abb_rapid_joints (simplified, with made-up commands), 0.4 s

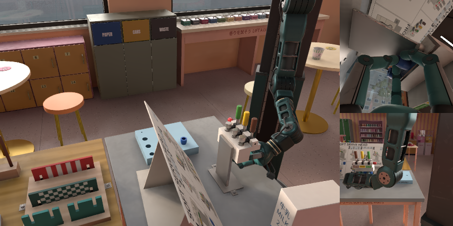R joints -12 3 77 -53 -64 84, 518 -122 106, 59 -81 4, -4 2 100, 10, tips 0 -4 144, 15 9 151, -16 9 151. Torso joints 792. Base. Camera 1307 -59 750, -80 -31 -52, -36 93 0
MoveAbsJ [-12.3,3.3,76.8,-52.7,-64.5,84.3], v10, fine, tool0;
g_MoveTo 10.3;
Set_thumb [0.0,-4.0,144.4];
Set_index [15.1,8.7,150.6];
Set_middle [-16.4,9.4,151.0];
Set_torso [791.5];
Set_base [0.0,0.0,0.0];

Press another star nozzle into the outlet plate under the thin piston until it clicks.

MoveAbsJ [-11.8,3.5,76.1,-52.7,-63.6,84.7], v10, fine, tool0;
g_MoveTo 13.3;
Set_thumb [0.0,-5.9,144.6];
Set_index [16.3,9.9,150.8];
Set_middle [-18.0,9.8,151.4];
